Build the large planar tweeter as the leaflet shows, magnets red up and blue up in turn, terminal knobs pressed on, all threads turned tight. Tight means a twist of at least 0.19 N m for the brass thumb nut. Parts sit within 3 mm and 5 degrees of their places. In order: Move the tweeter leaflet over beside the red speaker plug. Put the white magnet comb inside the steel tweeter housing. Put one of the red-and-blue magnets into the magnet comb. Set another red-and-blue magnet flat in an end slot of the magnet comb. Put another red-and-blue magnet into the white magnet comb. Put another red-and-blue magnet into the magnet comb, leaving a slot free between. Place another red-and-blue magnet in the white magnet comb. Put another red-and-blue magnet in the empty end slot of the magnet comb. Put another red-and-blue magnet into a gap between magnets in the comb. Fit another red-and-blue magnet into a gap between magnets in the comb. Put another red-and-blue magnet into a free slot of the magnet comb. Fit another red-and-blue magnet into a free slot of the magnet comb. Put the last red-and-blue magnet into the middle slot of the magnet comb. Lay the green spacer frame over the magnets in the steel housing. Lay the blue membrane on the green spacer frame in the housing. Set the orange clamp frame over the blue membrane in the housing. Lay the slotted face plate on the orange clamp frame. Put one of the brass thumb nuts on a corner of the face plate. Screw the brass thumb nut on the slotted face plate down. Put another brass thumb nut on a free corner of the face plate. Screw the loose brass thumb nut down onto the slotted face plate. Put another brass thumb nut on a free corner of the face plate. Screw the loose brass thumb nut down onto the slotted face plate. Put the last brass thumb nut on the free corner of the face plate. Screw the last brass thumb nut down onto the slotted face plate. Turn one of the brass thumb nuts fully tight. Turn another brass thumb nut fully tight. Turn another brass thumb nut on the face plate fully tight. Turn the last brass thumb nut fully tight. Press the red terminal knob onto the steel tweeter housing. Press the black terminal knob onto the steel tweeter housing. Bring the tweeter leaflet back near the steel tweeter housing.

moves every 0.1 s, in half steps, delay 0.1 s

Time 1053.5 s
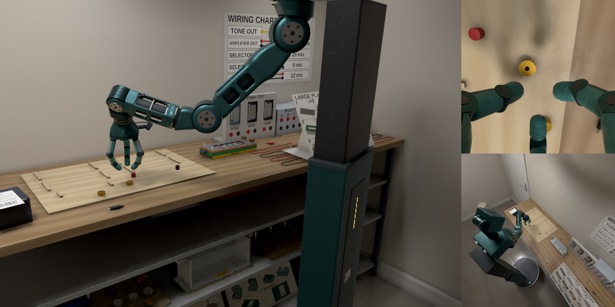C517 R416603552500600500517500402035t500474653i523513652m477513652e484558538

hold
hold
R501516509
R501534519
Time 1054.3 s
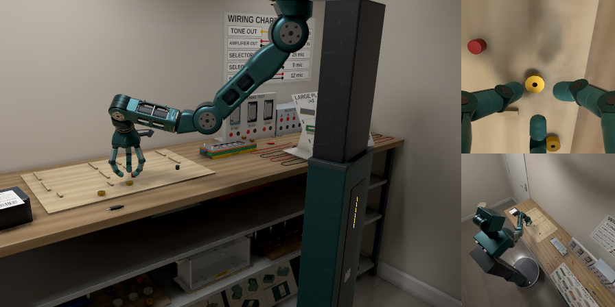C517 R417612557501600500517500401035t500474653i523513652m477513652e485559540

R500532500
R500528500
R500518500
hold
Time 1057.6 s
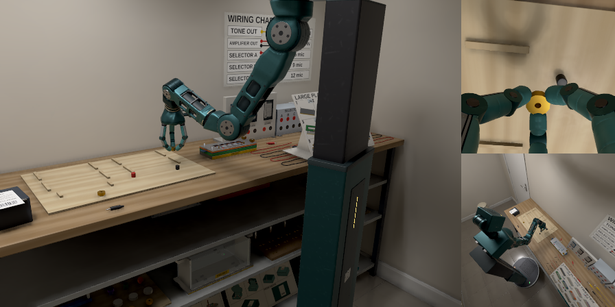C517 R451602614500600499524500403018t500483652i515509652m484509652e507570565

R558498596502496499500i487494493m514491492
R559500598i487494493m514491492
R558500596501496502500i487494493m514491492
R558500596i487494493m514491492
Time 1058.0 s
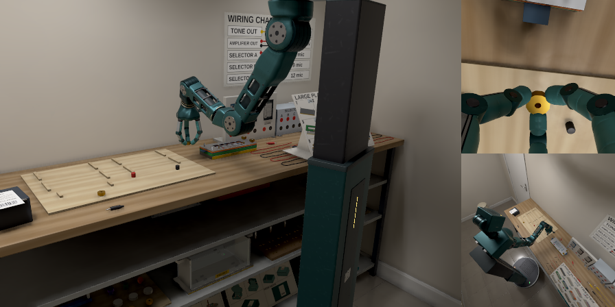C517 R464602635500600499526499403018t500483652i515509652m484509652e511567575

R556500590500498500500i487494493m514491492
R544498572502498499500i487495494m514491492
R531498549i487495494m514491492
R516500523i487495494m514491492
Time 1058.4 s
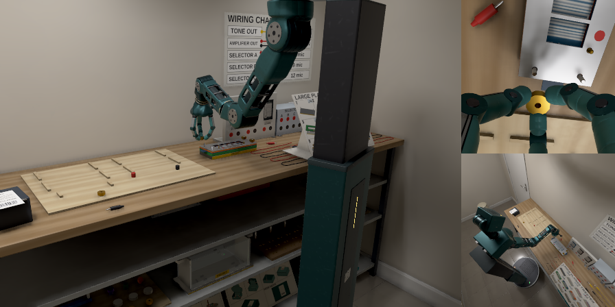C517 R473602651500600499528499404018t500483652i515509652m484509652e514564583

R504498507i487495493m514491492
Ri487495493m514491492
Ri487495493m514491492
R499502498i487495494m514491492
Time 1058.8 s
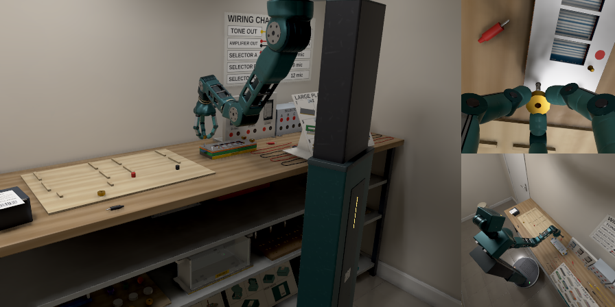C517 R476602655500600500528500404018t500483652i515509652m484509652e515563584

R499510498i487495494m514491492
R499518498i487495494m514491492
R499520498i487495494m514491492
R499518498i487495494m514491492
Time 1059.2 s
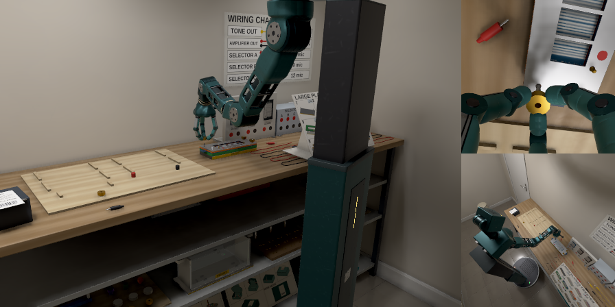C517 R475605654500600500528500404018t500483652i515509652m484509652e515564584

R500510500i487495494m514491492
R500504500t499510495i487495494m514491492
Rt499510495i487495494m514491492
Rt499510495i487495494m514491492
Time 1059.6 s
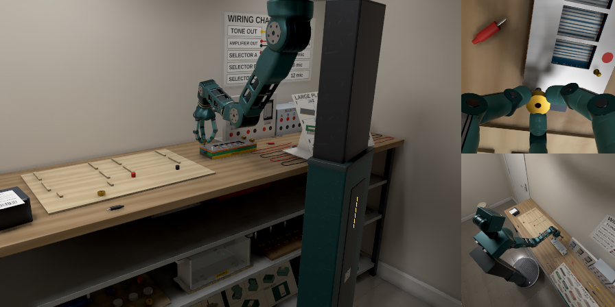C517 R475607654500600500528500404018t500483652i515509652m484509652e515564583

Rt499510495i487495494m514491492
R500504500t499510495i487495494m514491492
R500510500i487495494m514491492
R500512500i487495494m514491492
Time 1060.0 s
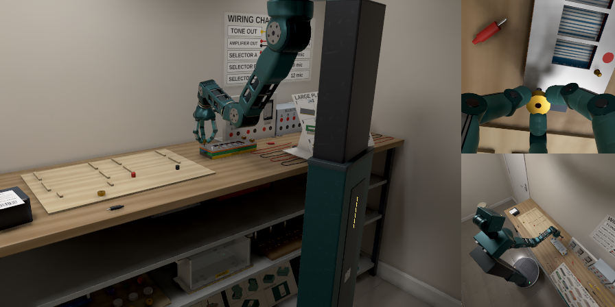C517 R475607654500600500528500404018t500483652i515509652m484509652e515564583

R500510500t499510496i487495494m514491492
R500510500498498501500t499510496i487495494m514491492
R500510500t499510496i487495494m514491492
Rt499510495i487495494m514491492
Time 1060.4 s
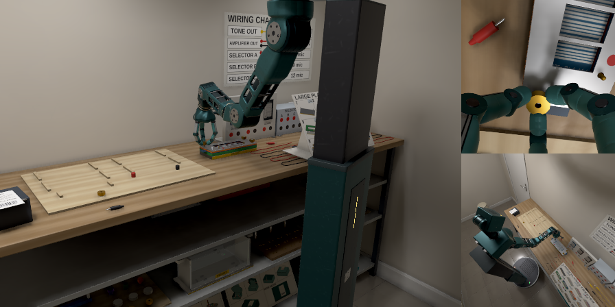C517 R475610654500600499529499404018t500483652i515509652m484509652e515565583

Rt499510495i487495494m514491492
R500502500t499510495i487495494m514491492
Ri487496494m514491492
R500502500500520500500t499509496i488496495m513491493
R499504498500560500500t499508496i489497495m513492493
